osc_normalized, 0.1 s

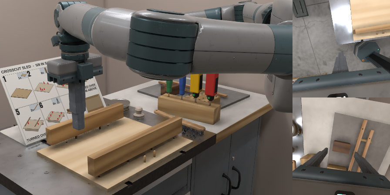R 477 -728 122, 0 0 -100, -53 -85 0, 112. L 614 283 258, 0 0 -100, -53 -85 0, 0. Base. Camera 314 1114 624, 15 -93 -32, -99 -16 1

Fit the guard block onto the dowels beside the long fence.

[0.008, -0.004, -0.033, 0.000, 0.001, -0.020, -0.75, 0.000, 0.000, 0.000, 0.000, 0.000, 0.000, 1.00, 0.000, 0.000, 0.000]
